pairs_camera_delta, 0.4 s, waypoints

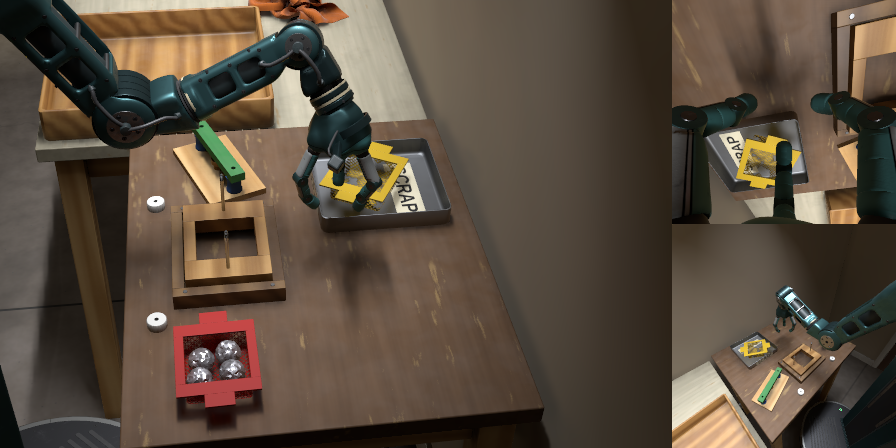R 2 -47 1494, -3 77 64, -83 -37 41, 59, tips 0 -38 153, 33 19 152, -33 19 153. Base. Camera 1061, 2 -77 -64

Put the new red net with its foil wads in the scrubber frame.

position x=+0 y=+0 z=-1 rotation rx=+0.2 ry=+0.1 rz=-0.2 grip=-1 thumb thumb_x=+0 thumb_y=+0 thumb_z=+0 index index_x=+0 index_y=+0 index_z=+0 middle middle_x=+0 middle_y=+0 middle_z=+0 | base forward=-66 left=+2 turn_left=-3.3
